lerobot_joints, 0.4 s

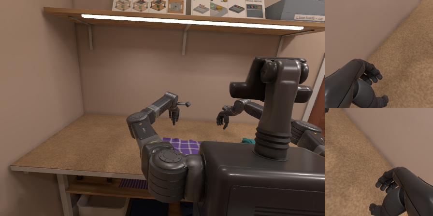R joints 99 25 -79 58 74 -58 15, 735 -142 83, 7 3 -100, 94 34 7, 39, tips 15 20 124, 21 73 125, 4 74 125, -13 75 122, -27 76 109. L joints 96 26 -73 58 68 -62 17, 740 171 88, 7 -2 -100, -96 26 -7, 39, tips 15 -20 125, 21 -74 126, 4 -74 125, -13 -74 122, -28 -76 109. Torso joints 180. Base. Camera -267 241 510, 95 2 -31, 4 -100 6
{"right_j1.pos": 99.0, "right_j2.pos": 24.9, "right_j3.pos": -79.5, "right_j4.pos": 58.3, "right_j5.pos": 74.3, "right_j6.pos": -58.2, "right_j7.pos": 14.8, "right_grip.pos": 41, "right_thumb_x.pos": 14.5, "right_thumb_y.pos": 19.8, "right_thumb_z.pos": 124.2, "right_index_x.pos": 21.1, "right_index_y.pos": 73.5, "right_index_z.pos": 125.1, "right_middle_x.pos": 3.7, "right_middle_y.pos": 74.2, "right_middle_z.pos": 125.2, "right_ring_x.pos": -12.7, "right_ring_y.pos": 74.5, "right_ring_z.pos": 121.5, "right_little_x.pos": -27.5, "right_little_y.pos": 76.2, "right_little_z.pos": 109.5, "left_j1.pos": 96.5, "left_j2.pos": 26.0, "left_j3.pos": -72.9, "left_j4.pos": 57.9, "left_j5.pos": 67.5, "left_j6.pos": -62.0, "left_j7.pos": 17.1, "left_grip.pos": 40, "left_thumb_x.pos": 14.6, "left_thumb_y.pos": -20.1, "left_thumb_z.pos": 124.5, "left_index_x.pos": 21.1, "left_index_y.pos": -73.7, "left_index_z.pos": 125.7, "left_middle_x.pos": 4.0, "left_middle_y.pos": -73.9, "left_middle_z.pos": 125.5, "left_ring_x.pos": -12.6, "left_ring_y.pos": -74.2, "left_ring_z.pos": 121.7, "left_little_x.pos": -27.8, "left_little_y.pos": -76.1, "left_little_z.pos": 109.5, "t1.pos": 179.6, "forward.pos": 0.0, "left.pos": 0.0, "turn_left.pos": 0.0}

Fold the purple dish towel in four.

{"right_j1.pos": 99.2, "right_j2.pos": 26.7, "right_j3.pos": -79.2, "right_j4.pos": 65.3, "right_j5.pos": 74.1, "right_j6.pos": -60.0, "right_j7.pos": 16.4, "right_grip.pos": 41, "right_thumb_x.pos": 14.7, "right_thumb_y.pos": 20.0, "right_thumb_z.pos": 124.2, "right_index_x.pos": 21.1, "right_index_y.pos": 74.5, "right_index_z.pos": 125.1, "right_middle_x.pos": 3.8, "right_middle_y.pos": 73.7, "right_middle_z.pos": 125.1, "right_ring_x.pos": -12.7, "right_ring_y.pos": 74.2, "right_ring_z.pos": 121.5, "right_little_x.pos": -27.5, "right_little_y.pos": 76.3, "right_little_z.pos": 109.5, "left_j1.pos": 95.7, "left_j2.pos": 28.0, "left_j3.pos": -71.6, "left_j4.pos": 59.6, "left_j5.pos": 70.3, "left_j6.pos": -62.0, "left_j7.pos": 11.9, "left_grip.pos": 40, "left_thumb_x.pos": 14.7, "left_thumb_y.pos": -19.9, "left_thumb_z.pos": 124.6, "left_index_x.pos": 21.0, "left_index_y.pos": -73.8, "left_index_z.pos": 125.7, "left_middle_x.pos": 4.1, "left_middle_y.pos": -73.9, "left_middle_z.pos": 125.4, "left_ring_x.pos": -12.6, "left_ring_y.pos": -74.3, "left_ring_z.pos": 121.7, "left_little_x.pos": -27.8, "left_little_y.pos": -75.4, "left_little_z.pos": 109.5, "t1.pos": 179.6, "forward.pos": 0.0, "left.pos": 0.0, "turn_left.pos": 0.0}
